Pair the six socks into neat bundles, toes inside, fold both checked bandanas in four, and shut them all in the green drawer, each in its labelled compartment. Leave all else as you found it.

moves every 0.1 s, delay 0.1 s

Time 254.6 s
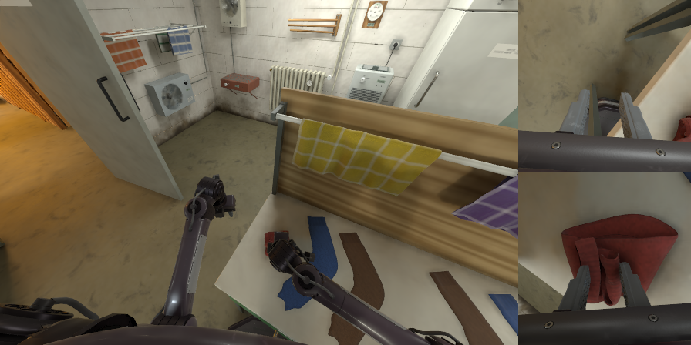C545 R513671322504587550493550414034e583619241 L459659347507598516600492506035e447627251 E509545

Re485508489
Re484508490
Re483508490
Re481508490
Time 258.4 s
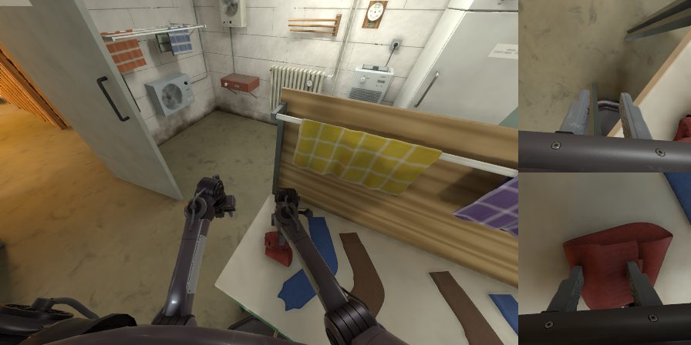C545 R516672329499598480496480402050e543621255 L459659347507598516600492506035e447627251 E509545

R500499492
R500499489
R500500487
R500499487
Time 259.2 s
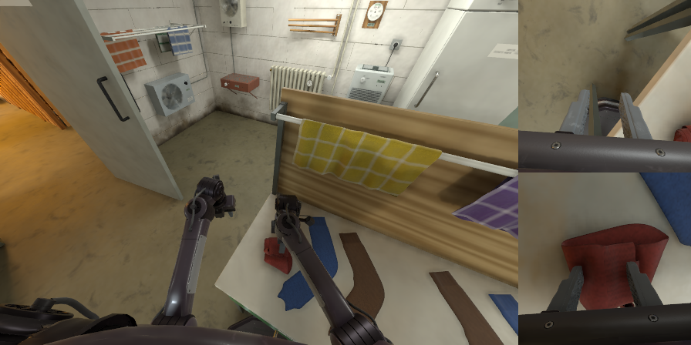C545 R515672321499598479496479402050e546624249 L459659347507598516600492506035e447627251 E509545

R500500487500501500500
R500500489
R500500492
R500500495
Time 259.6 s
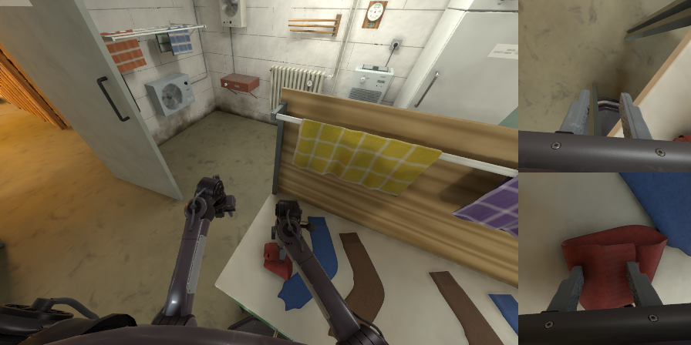C545 R515672316498598479496479402050e548625245 L459659347507598516600492506035e447627251 E509545

R500499497
hold
hold
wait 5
R500500499502500500500
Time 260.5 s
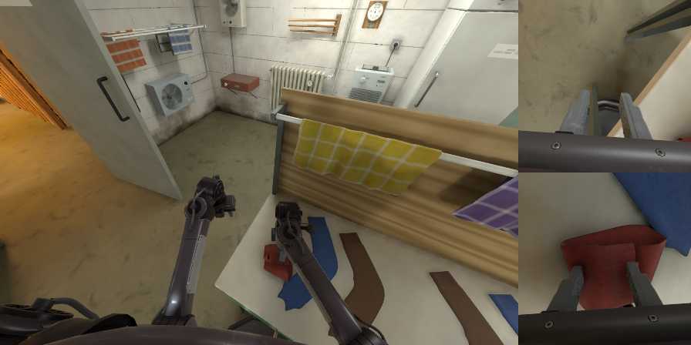C545 R515672315499598479496479402050e548625244 L459659347507598516600492506035e447627251 E509545

R500501499504500499500
R501502499507500499500
R501503499509500499500
R499503500510500499500
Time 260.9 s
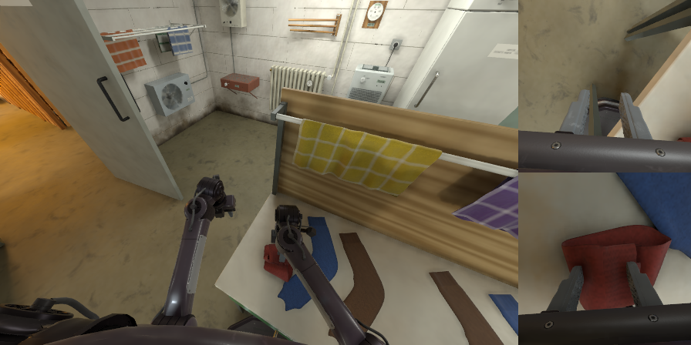C545 R515673315499599487495487401050e550626241 L459659347507598516600492506035e447627251 E509545

R497503502509499500500
R496502504507500500500
R494501506505500500500
R493501507
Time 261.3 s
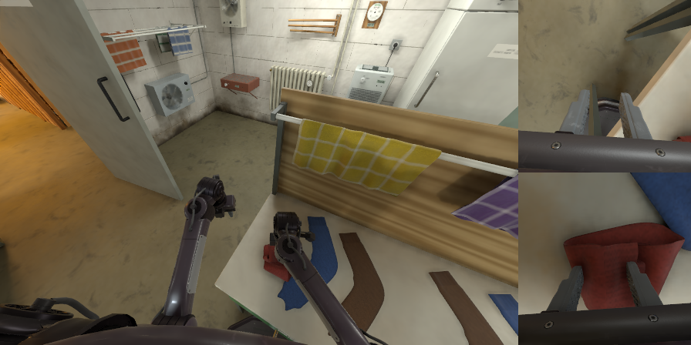C545 R514674316500600499495499400050e552627238 L459659347507598516600492506035e447627251 E509545

R492500508
R491499508
R491499508
R490499507
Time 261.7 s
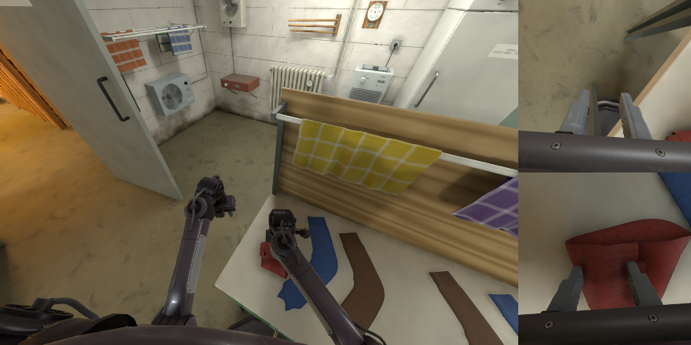C545 R510674320500600500496500400050e549626240 L459659347507598516600492506035e447627251 E509545

R490499506
R490500505
R489500504
R490499504
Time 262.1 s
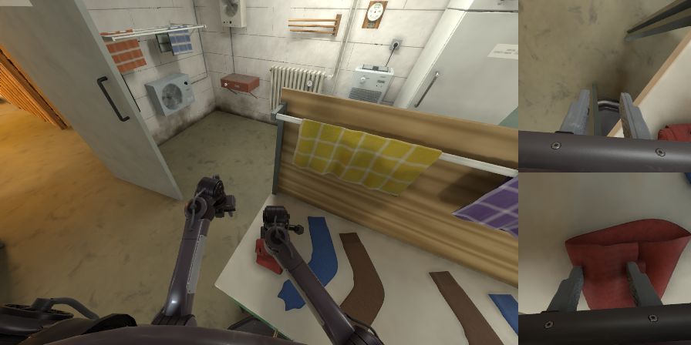C545 R506675323500600500496500400050e546625244 L459659347507598516600492506035e447627251 E509545

R492499503
R495500502
R497499501
R498499500
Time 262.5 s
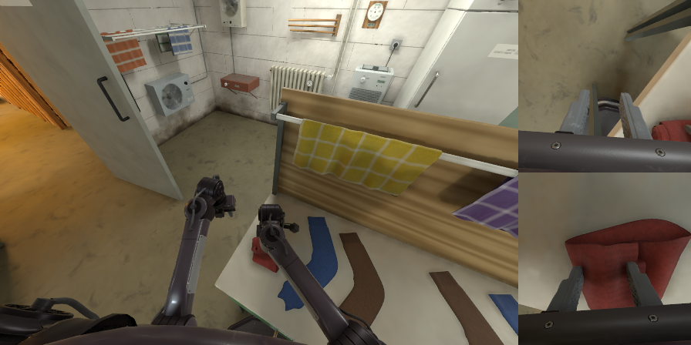C545 R502674324500600500496500400050e543624246 L459659347507598516600492506035e447627251 E509545

hold
hold
hold
R501497499501500500500
R501495499
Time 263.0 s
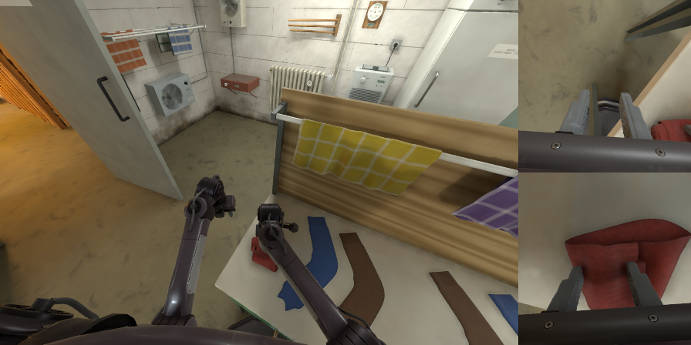C545 R502674325500600500496500400050e543624247 L459659347507598516600492506035e447627251 E509545

R501491499502500500500
R501487500503500500500
R500483499504500500500
R500481498505500500500
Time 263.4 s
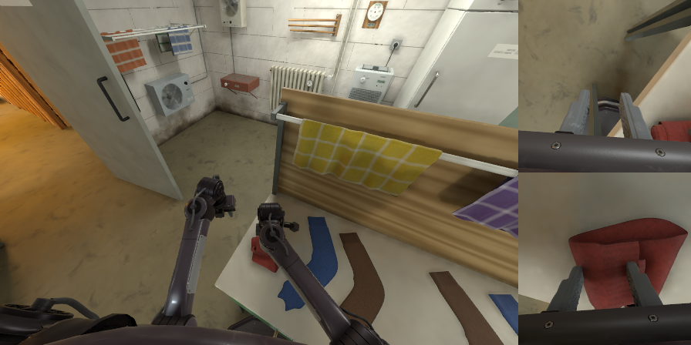C545 R502671325500600503496503400050e545624247 L459659347507598516599492506035e448627251 E509545

R501483499504500499500
R501486499503501499500
R500490499502500500500
R500493499502500500500
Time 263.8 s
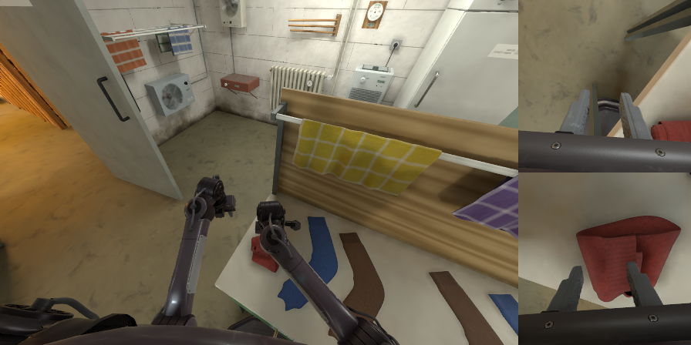C545 R502664325501600509495509401050e550624248 L459659347507598516600492506035e447627251 E509545

R500496499
hold
hold
R501500497500500501510 L501499498500502500506
